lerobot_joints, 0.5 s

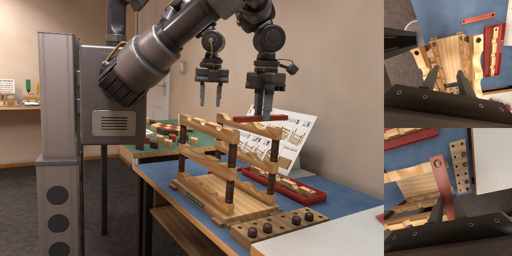R joints 138 33 -120 118 -70 34 -25, 449 -246 317, 0 -1 -100, 28 -96 1, 23. L joints 139 2 -107 115 -53 38 111, 371 2 322, 0 -1 -100, 99 -15 0, 44. Torso joints 664. Base. Camera 44 -1050 439, 24 95 -19, 97 -24 5
{"right_j1.pos": 138.2, "right_j2.pos": 32.8, "right_j3.pos": -119.9, "right_j4.pos": 118.4, "right_j5.pos": -70.4, "right_j6.pos": 33.9, "right_j7.pos": -25.2, "right_grip.pos": 21, "left_j1.pos": 139.3, "left_j2.pos": 1.7, "left_j3.pos": -106.5, "left_j4.pos": 115.2, "left_j5.pos": -52.9, "left_j6.pos": 38.0, "left_j7.pos": 110.5, "left_grip.pos": 40, "t1.pos": 664.2, "forward.pos": 0.0, "left.pos": 0.0, "turn_left.pos": 0.0}

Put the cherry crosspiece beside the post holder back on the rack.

{"right_j1.pos": 135.6, "right_j2.pos": 31.9, "right_j3.pos": -118.8, "right_j4.pos": 120.5, "right_j5.pos": -68.4, "right_j6.pos": 31.3, "right_j7.pos": -21.1, "right_grip.pos": 0, "left_j1.pos": 139.4, "left_j2.pos": 11.4, "left_j3.pos": -122.0, "left_j4.pos": 111.5, "left_j5.pos": -52.9, "left_j6.pos": 37.9, "left_j7.pos": 54.7, "left_grip.pos": 40, "t1.pos": 664.3, "forward.pos": 0.0, "left.pos": 0.0, "turn_left.pos": 0.0}
